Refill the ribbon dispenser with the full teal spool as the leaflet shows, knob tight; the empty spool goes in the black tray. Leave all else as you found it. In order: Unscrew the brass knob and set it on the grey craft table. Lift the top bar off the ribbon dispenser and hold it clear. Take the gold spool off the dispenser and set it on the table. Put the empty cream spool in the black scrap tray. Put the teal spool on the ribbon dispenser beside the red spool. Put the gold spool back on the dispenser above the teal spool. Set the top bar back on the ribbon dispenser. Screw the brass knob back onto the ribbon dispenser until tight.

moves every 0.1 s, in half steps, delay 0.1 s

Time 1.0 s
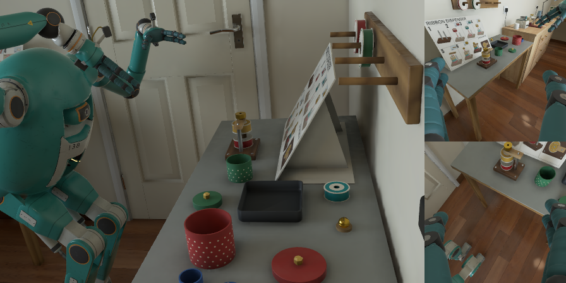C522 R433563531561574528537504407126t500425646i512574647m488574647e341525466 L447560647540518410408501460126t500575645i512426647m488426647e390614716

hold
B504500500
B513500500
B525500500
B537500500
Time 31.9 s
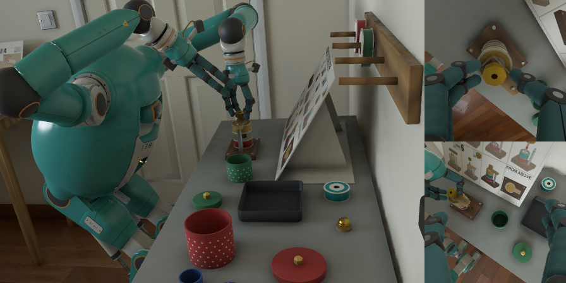C522 R493563501561574528537504407126t500425646i512574647m488574647e403542438 L507602548500600500536500407038t500528646i512473647m488473646e520543622

L500500500501604498500e504514498
L500500500501604498500
L500500500500602500500
L500500500500602500500e503512502
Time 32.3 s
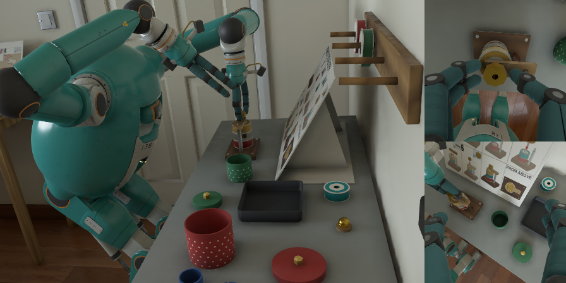C522 R493563501561574528537504407126t500425646i512574647m488574647e403542438 L507602547500600501461501408038t500528646i512473647m488473646e521547621

L500500500498604499500
L500500500498604499500
L500500500501602498500
L500500500501602498500e502510494
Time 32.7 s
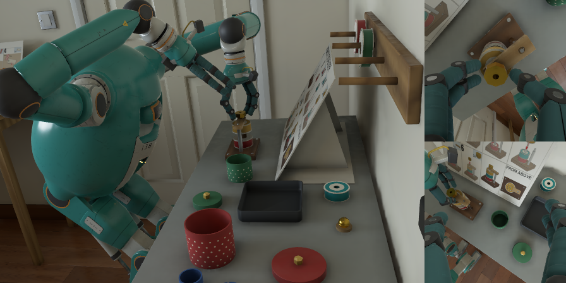C522 R493563501561574528537504407126t500425646i512574647m488574647e403542438 L507602548500600500408500461038t500528646i512473647m488473646e522550621

L500500500500604500500
L500502500500602500500t500495500i500504500m500504500
L500502500500586500500i500505500m500510500
L500500500500566500500t500494500i500505500m500506500
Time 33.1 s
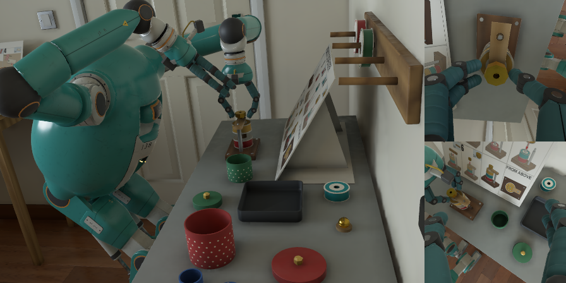C522 R493563501561574528537504407126t500425646i512574647m488574647e403542438 L507602547500600500405500532032t500525646i512476647m488476646e522553620

L500498500500538500500t500494500i500505500m500505500
Lt500500499i500505500m500503500
Lt500497499i500501500m500501500
L502500501500494500500t500489496i500506498m500507498
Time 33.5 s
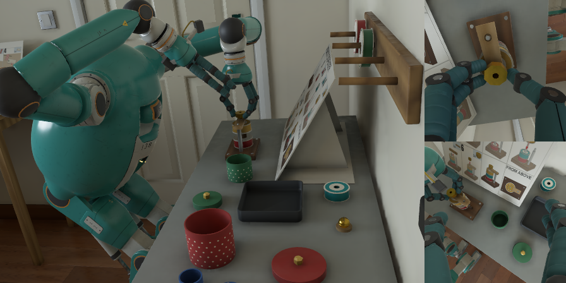C522 R493563501561574528537504407126t500425646i512574647m488574647e403542438 L507602547500600500412500547026t500524646i512481647m488481647e522554620

L502500501500472500500t500480492i500512495m500513495e498490503
L500500500500446500500t500476490i500516494m500516494
L501498498500418500500
L503498499500398500500t500477490i500516494m500515494
